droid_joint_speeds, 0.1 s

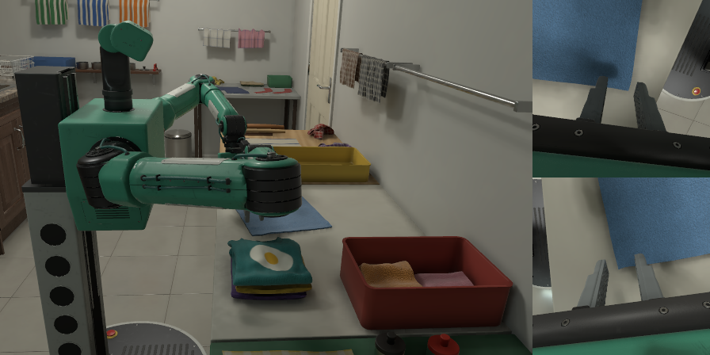R joints 101 34 -102 127 -86 62 -9, 417 -26 60, -2 31 -95, 98 17 4, 32. L joints 112 65 -115 142 -87 63 -6, 376 202 60, 6 -28 -96, -99 -17 -1, 32. Torso joints 503. Base. Camera 315 -1192 610, 11 93 -34, 99 -10 3

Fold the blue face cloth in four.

[0.01, -0.17, -0.15, -0.24, 0.13, -0.03, -0.22, 0.71, -0.14, -0.14, -0.06, -0.10, -0.18, -0.13, 0.15, 0.71, 0.003, 0.000, 0.000, 0.00]
